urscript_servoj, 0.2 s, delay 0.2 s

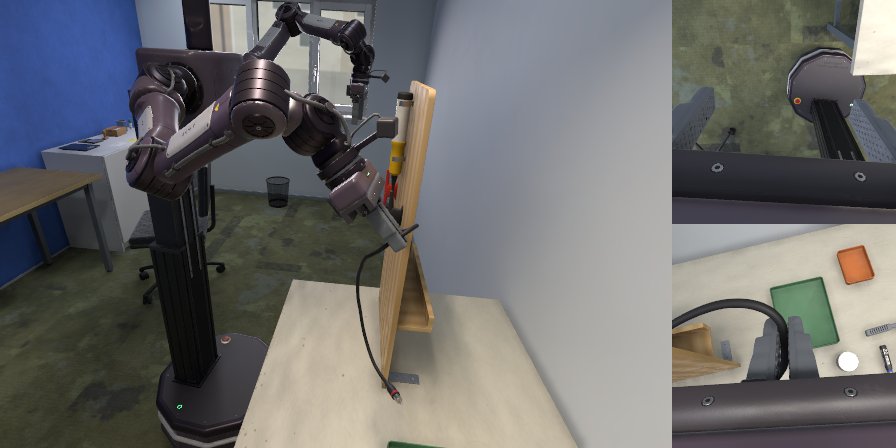R joints 52 52 -4 68 -80 -39 70, 659 -511 519, 67 -2 -74, -3 -100 0, 7. L joints -22 139 27 103 -73 42 131, 464 325 562, 0 0 -100, 0 -100 0, 110. Torso joints 946. Base. Camera 652 -983 760, -16 89 -43, 98 21 6
servoj([0.9029, 0.9015, -0.0699, 1.1806, -1.3921, -0.6734, 1.2216]) # right
rq_move(240) # right
servoj([-0.3809, 2.4285, 0.4701, 1.7997, -1.2752, 0.7347, 2.2881]) # left
rq_move(0) # left
set_torso([0.946])
set_base([0.000, 0.000, 0.0000])

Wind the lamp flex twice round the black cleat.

servoj([1.3424, 1.0551, -0.6363, 1.2827, -1.4768, -0.4139, 1.5752]) # right
rq_move(243) # right
servoj([-0.3790, 2.4260, 0.4700, 1.8029, -1.2755, 0.7332, 2.2892]) # left
set_base([0.000, 0.000, -0.0001])
